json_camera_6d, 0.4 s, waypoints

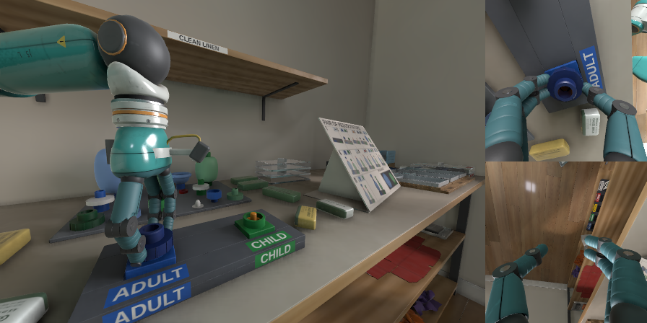R 414 39 153, 0 99 11, -67 -8 74, 56, tips 0 -37 146, 12 36 147, -12 36 147. L -128 103 223, 0 99 11, 10 11 -99, 45, tips 0 31 145, 12 -32 147, -12 -30 147. Base. Camera 182, 0 -99 -11
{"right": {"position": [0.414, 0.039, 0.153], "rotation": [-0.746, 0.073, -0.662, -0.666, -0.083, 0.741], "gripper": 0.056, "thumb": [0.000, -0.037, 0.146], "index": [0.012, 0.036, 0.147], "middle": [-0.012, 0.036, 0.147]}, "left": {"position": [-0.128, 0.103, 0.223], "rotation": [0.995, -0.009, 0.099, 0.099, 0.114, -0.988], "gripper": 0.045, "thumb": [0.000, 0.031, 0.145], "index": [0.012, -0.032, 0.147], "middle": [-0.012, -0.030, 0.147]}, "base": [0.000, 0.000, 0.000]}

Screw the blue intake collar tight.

{"right": {"position": [0.414, 0.038, 0.153], "rotation": [-0.746, 0.073, -0.662, -0.666, -0.083, 0.741], "gripper": 0.056, "thumb": [0.000, -0.037, 0.146], "index": [0.012, 0.036, 0.147], "middle": [-0.012, 0.036, 0.147]}, "left": {"position": [-0.128, 0.104, 0.224], "rotation": [0.720, 0.077, -0.690, -0.694, 0.085, -0.715], "gripper": 0.031, "thumb": [0.000, 0.030, 0.145], "index": [0.012, -0.031, 0.147], "middle": [-0.012, -0.029, 0.147]}, "base": [0.000, 0.000, 0.000]}
